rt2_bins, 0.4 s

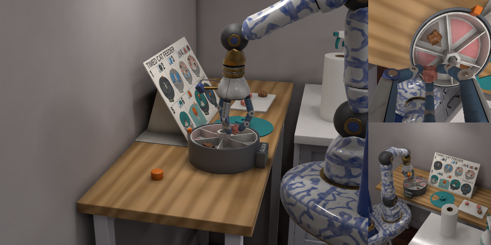R 333 186 126, 2 -1 -100, 26 -97 1, 31, tips 0 -23 146, 20 13 146, -21 12 147. Base. Camera -459 1245 641, 63 -69 -36, -74 -67 -2

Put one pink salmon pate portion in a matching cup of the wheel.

0 128 132 123 128 130 129 225 128 128 128 128 127 128 128 128 128 128 128 128
